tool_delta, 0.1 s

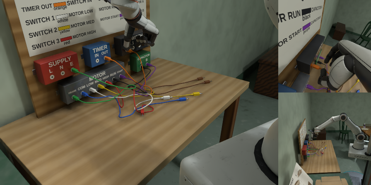R -34 316 987, -25 93 27, 69 -2 72, 10, tips 25 44 154, 25 90 156, 9 61 105, -14 57 93, -30 56 84. Base. Camera 497, -2 48 88, 100 4 0

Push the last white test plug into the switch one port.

R499500499500500501501t500500500i500499500m500500500r500500501l500499500 B500500500
